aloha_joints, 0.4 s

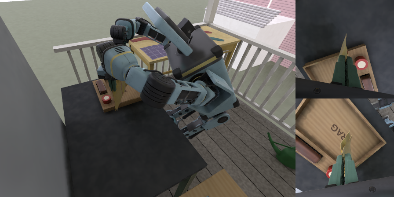R joints 148 21 -90 90 -67 98 -9, 499 -61 208, 0 1 -100, -99 17 0, 4. L joints 156 31 -104 89 -63 93 -44, 535 160 208, 0 0 -100, 98 -18 0, 3. Torso joints 299. Base. Camera 406 784 706, -6 -73 -68, -100 7 1
[2.715, 0.538, -1.816, 1.560, -1.106, 1.629, -0.776, 0.03, 2.576, 0.358, -1.570, 1.576, -1.175, 1.706, -0.153, 0.04, 0.299, 0.000, 0.000, 0.000]

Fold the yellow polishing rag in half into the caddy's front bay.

[2.709, 0.391, -1.824, 1.463, -1.074, 1.601, -0.470, 0.05, 2.515, 0.391, -1.558, 1.344, -1.270, 1.775, -0.680, 0.05, 0.299, 0.000, 0.000, 0.000]
